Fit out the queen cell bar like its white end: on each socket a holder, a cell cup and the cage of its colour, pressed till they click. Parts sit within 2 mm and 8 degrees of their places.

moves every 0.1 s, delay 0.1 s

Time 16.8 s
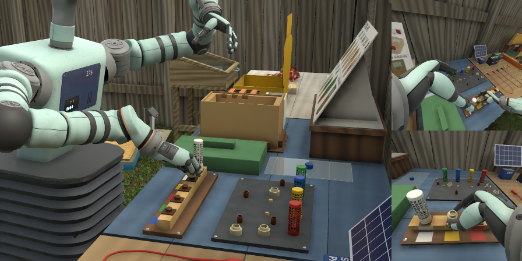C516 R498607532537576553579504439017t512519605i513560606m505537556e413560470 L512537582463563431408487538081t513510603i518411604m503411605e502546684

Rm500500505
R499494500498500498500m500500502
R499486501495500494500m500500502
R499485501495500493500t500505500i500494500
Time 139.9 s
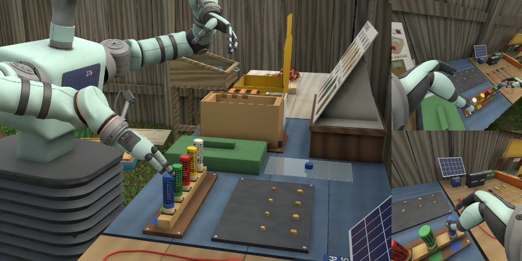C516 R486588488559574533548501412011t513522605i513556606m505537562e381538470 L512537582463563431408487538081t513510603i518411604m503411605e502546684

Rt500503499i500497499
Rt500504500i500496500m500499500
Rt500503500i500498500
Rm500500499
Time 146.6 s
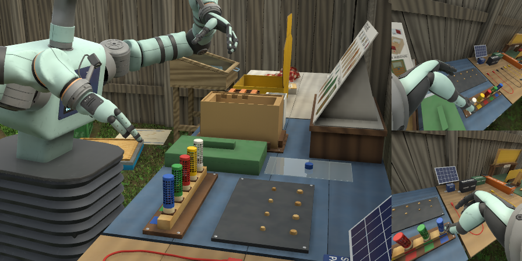C516 R469569486559574533548500412029t513511604i513568605m505537562e359529480 L512537582463563431408487538081t513510603i518411604m503411605e502546684

hold
hold
hold
hold
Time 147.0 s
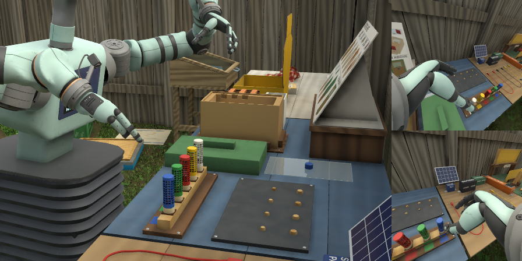C516 R469569486559574533548501412029t513511604i513568605m505537562e359529480 L512537582463563431408487538081t513510603i518411604m503411605e502546684

hold
hold
hold
hold
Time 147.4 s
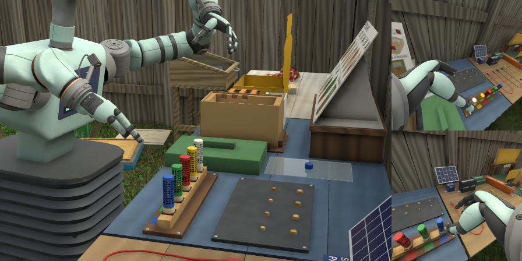C516 R469569486559574533548501412029t513511604i513568605m505537562e359529480 L512537582463563431408487538081t513510603i518411604m503411605e502546684

done
